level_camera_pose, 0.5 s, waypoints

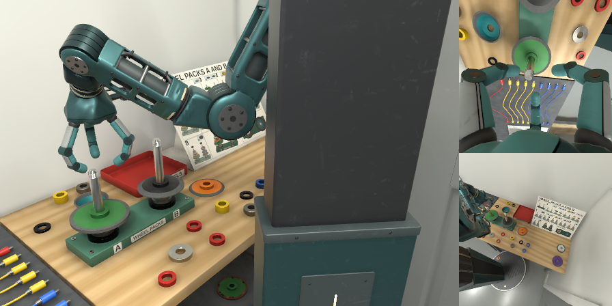R -268 338 709, 0 100 0, 46 0 -89, 60, tips 0 -37 145, 33 19 145, -33 19 145. Base. Camera 541, 0 41 91, 100 1 0
R433584427500600500546500411060t500500500i500500500m500500500 B500500500

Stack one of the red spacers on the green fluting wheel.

R458589430500600500544500410060t500498500 B501500500
